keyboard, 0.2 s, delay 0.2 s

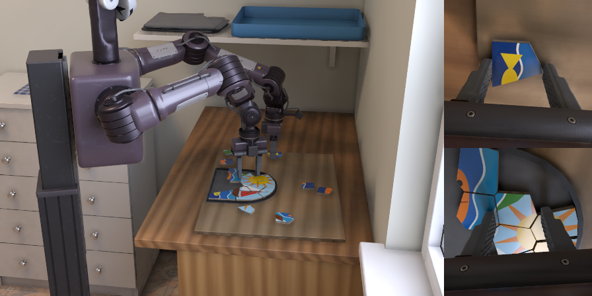R 86 844 1760, 0 100 0, 97 0 24, 51. L 182 852 1946, 0 100 0, -9 0 -100, 58. Base. Camera 883, 0 39 92, 100 0 0

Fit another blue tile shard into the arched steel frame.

R> d4 r10 s13 e6 z11 L> r10 s1 x10
